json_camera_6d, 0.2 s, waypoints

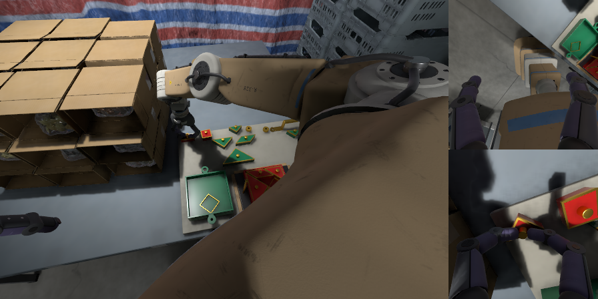R -161 -56 790, 0 55 83, 98 16 -10, 10, tips 0 -14 130, 0 12 131. L -262 134 182, 0 56 83, 67 -62 42, 126, tips 0 75 146, 0 -74 147. Base. Head -48 56. Camera 665, 0 -56 -83
{"right": {"position": [-0.161, -0.056, 0.790], "rotation": [0.195, -0.818, 0.541, 0.981, 0.164, -0.105], "gripper": 0.010, "thumb": [0.000, -0.014, 0.130], "index": [0.000, 0.012, 0.131]}, "left": {"position": [-0.262, 0.134, 0.182], "rotation": [-0.744, -0.555, 0.372, 0.668, -0.617, 0.416], "gripper": 0.126, "thumb": [0.000, 0.075, 0.146], "index": [0.000, -0.074, 0.147]}, "base": [0.000, 0.000, 0.000], "head": [-0.839, 0.977]}

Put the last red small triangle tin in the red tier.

{"right": {"position": [-0.161, -0.056, 0.790], "rotation": [0.195, -0.819, 0.540, 0.981, 0.164, -0.104], "gripper": 0.000, "thumb": [0.000, -0.013, 0.129], "index": [0.000, 0.009, 0.128]}, "left": {"position": [-0.262, 0.134, 0.182], "rotation": [-0.744, -0.555, 0.372, 0.668, -0.617, 0.416], "gripper": 0.126, "thumb": [0.000, 0.075, 0.146], "index": [0.000, -0.074, 0.147]}, "base": [0.000, 0.000, 0.000], "head": [-0.838, 0.977]}
